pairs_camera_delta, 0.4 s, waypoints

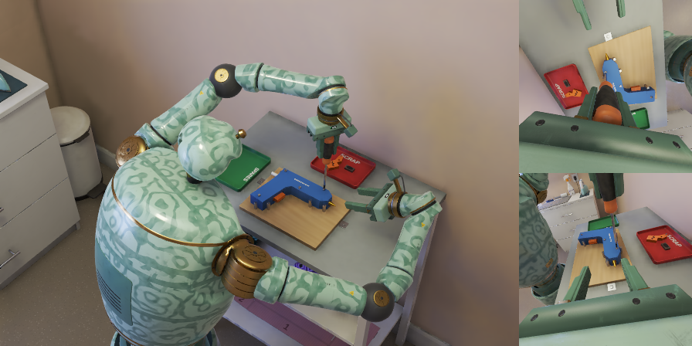R 266 70 1910, -73 -9 68, 60 -56 57, 56. L 187 -60 1928, 0 72 70, -92 27 -27, 30. Base. Camera 1514, 0 -71 -70

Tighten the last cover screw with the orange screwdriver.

R: position x=+0 y=+0 z=+0 | L: position x=+0 y=+7 z=+7 rotation rx=+0.0 ry=+4.0 rz=+4.0 grip=-30 | base forward=+0 left=+0 turn_left=+0.0
